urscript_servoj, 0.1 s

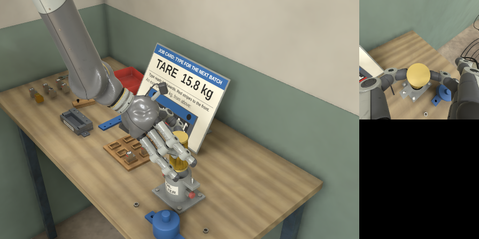R joints 39 39 3 124 21 -38 94, 554 -393 189, 55 -51 -66, -68 -73 0, 44, tips 0 -36 159, 30 97 176, 0 30 160, -30 98 175. Torso joints 928. Base. Camera -11 -1001 818, 56 61 -56, 74 -68 0
servoj([0.6804, 0.6870, 0.0504, 2.1701, 0.3589, -0.6632, 1.6345])
rq_move(182)
set_thumb([0.000, -0.036, 0.159])
set_index([0.030, 0.097, 0.176])
set_middle([0.000, 0.030, 0.160])
set_ring([-0.030, 0.098, 0.175])
set_torso([0.928])
set_base([0.000, 0.000, 0.0000])

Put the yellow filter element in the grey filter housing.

servoj([0.6830, 0.7049, 0.0528, 2.1679, 0.3600, -0.6801, 1.6408])
rq_move(207)
set_thumb([0.000, -0.026, 0.156])
set_index([0.030, 0.096, 0.176])
set_middle([0.000, 0.016, 0.154])
set_base([0.000, 0.000, -0.0003])
